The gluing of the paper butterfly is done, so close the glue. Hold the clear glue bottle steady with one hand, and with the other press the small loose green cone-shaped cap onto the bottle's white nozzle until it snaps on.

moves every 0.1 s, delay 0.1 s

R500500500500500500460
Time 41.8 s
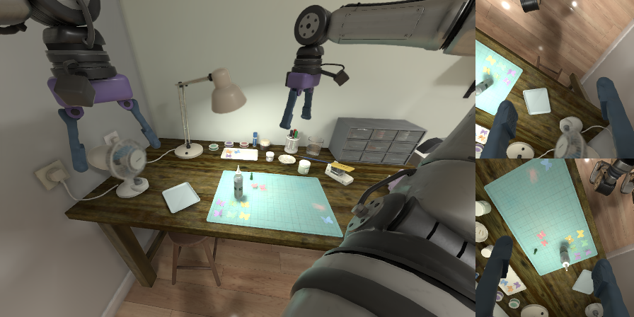C533 R544543365500600500426500432100e601495310 L448540315500600500426500433100e413499244

R501502503500502501460
R502506508500505502460
R502512515499512505460
R503518522499520509462
R504523528498527511500
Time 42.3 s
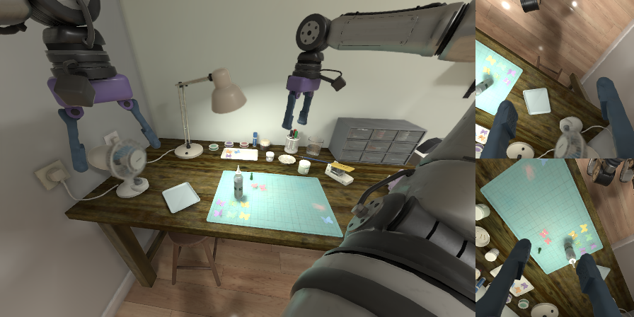C533 R545548372492600500415493447057e603498312 L448540315500600500426500433100e413499244

R504527530496532513500e505515509
R502531531494534514500e505516510
R501532530492533515500e505519511
R500534527490533515500
R499535525489533514500
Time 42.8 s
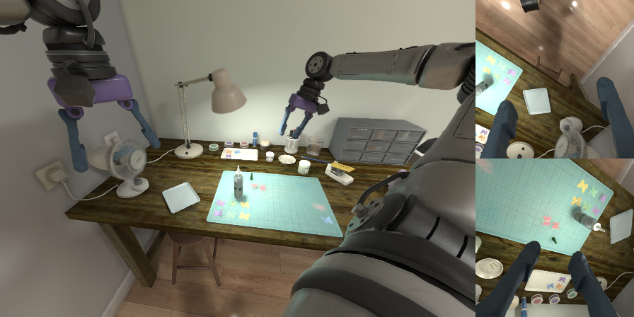C533 R546565388465594499407465509038e605508319 L448540315500600500426500433100e413499244

R497536523487532514500
R496537522485531515500
R495539520483530515500
R494539518482529514500
R492539516480527514500
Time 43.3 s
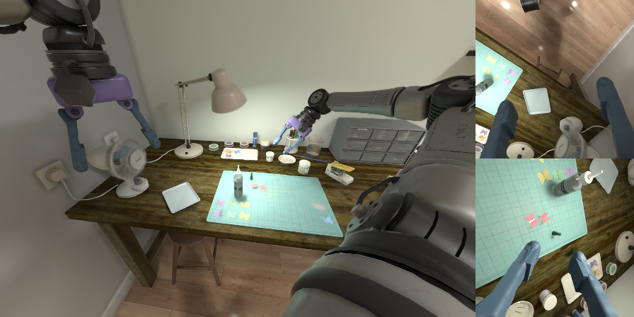C533 R544586399441580501442457569038e606524326 L448540315500600500426500433100e413499244

R490539515479526515500
R488539514477525515500
R486538513476524514500
R482536510477521513500
R479533507479517512500
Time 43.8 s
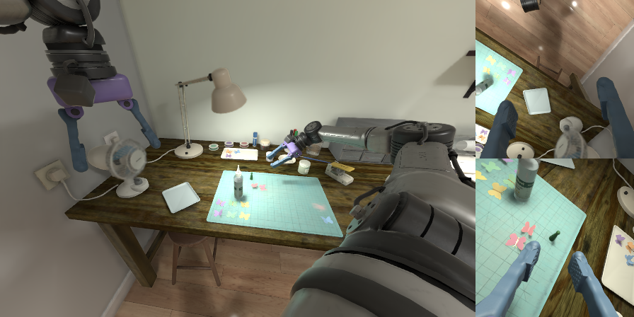C533 R536607407421561501490486599038e603550333 L448540315500600500426500433100e413499244

R481525504485511508500
R486516502493506503500
R492508501
R497503500
R500501500500500500500
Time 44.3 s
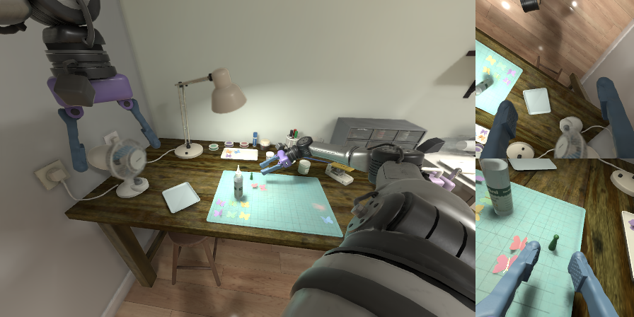C533 R530615408417555502502500600038e599561334 L448540315500600500426500433100e413499244

hold
hold
R498501500
R495504500
R490509500
R484514501
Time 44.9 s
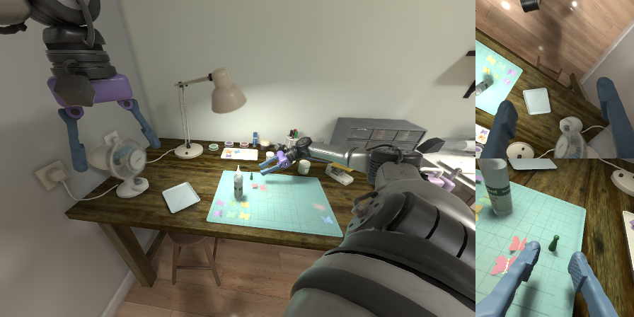C533 R528617408417555502502500600038e598563335 L448540315500600500426500433100e413499244

R479517501
R479518501
R483514501
R489510500
R494505500
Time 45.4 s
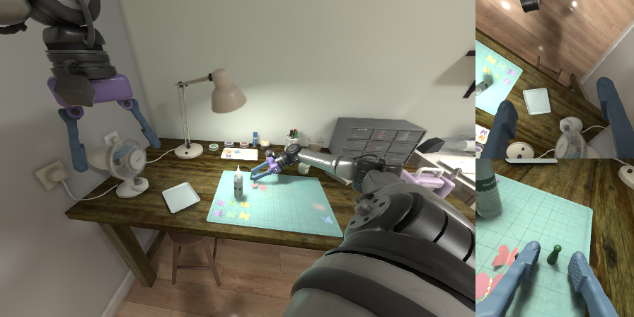C533 R518625408417555501502500600038e592571336 L448540315500600500426500433100e413499244

hold
R500500500
hold
R500500500500500501469
hold
R500500500500500500500
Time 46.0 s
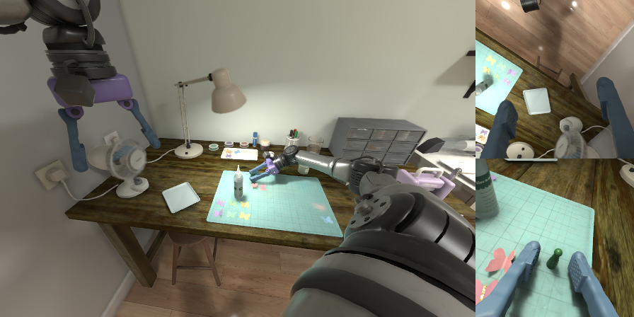C533 R517626408416554502502500600017e592572336 L448540315500600500426500433100e413499244

hold
hold
R500496500
R500490500
R500478499500499500500
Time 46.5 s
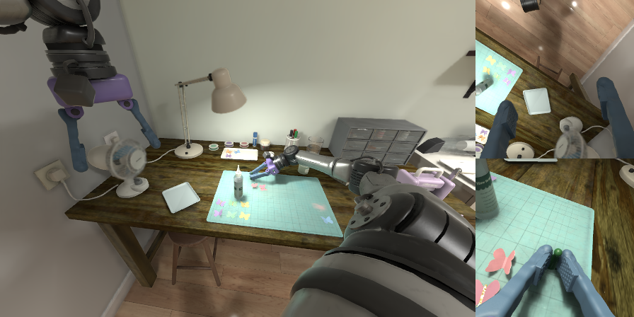C533 R517624408416555502502500600008e593570336 L448540315500600500426500433100e413499244

R499464497500497500500
R497455494500495500500
R494451489500493500500
R491451483500493500500
R489454478500493500500
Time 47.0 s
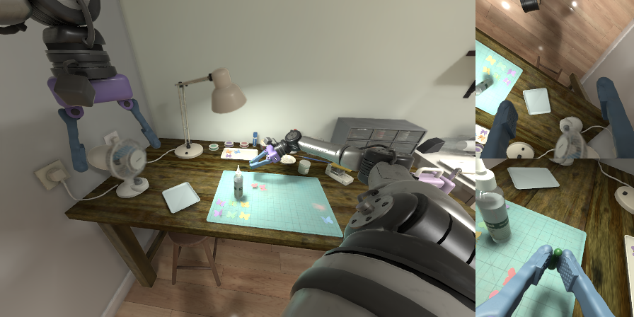C533 R515603405417555495494500600008e597559336 L448540315500600500426500433100e413499244

R485458472500492500500
R482463467500492500500
R480473464500493501500
R479484462500493501500
R482493468499494501500
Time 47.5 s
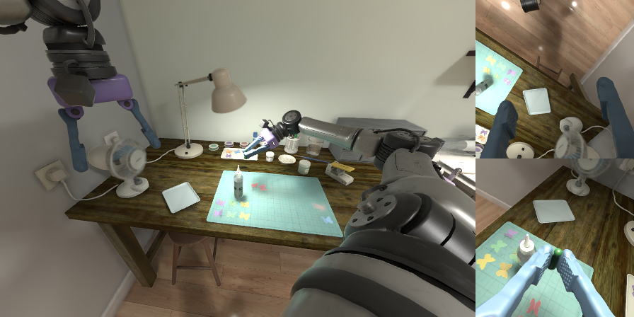C533 R506583387418555484481499598008e602549334 L448540315500600500426500433100e414499244

R488498479499496501500
R494500489
hold
hold
R500501501
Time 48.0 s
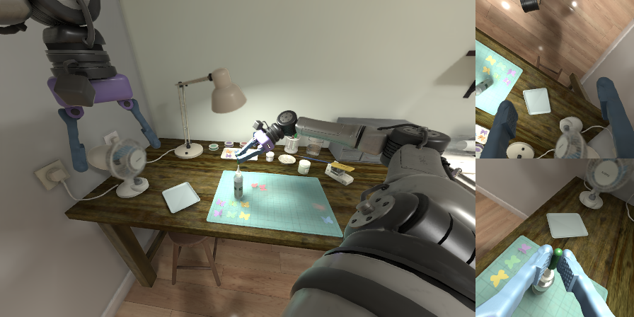C533 R501582379419554480476500597008e603548333 L448540315500600500426500433100e413499244

hold
hold
hold
hold
R500505500
R499510500
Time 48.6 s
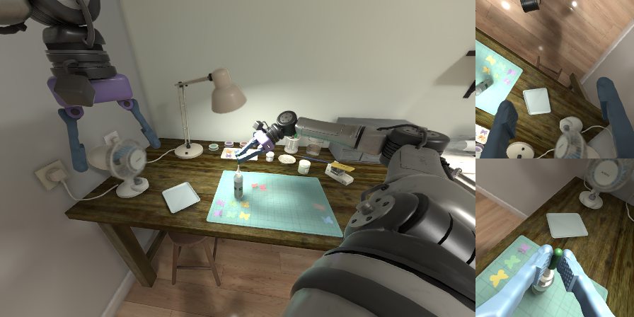C533 R501584379419554480476500597008e603548333 L448540315500600500426500433100e413499244

R499515500
R500517500
R500515500
R500512500
R500507500
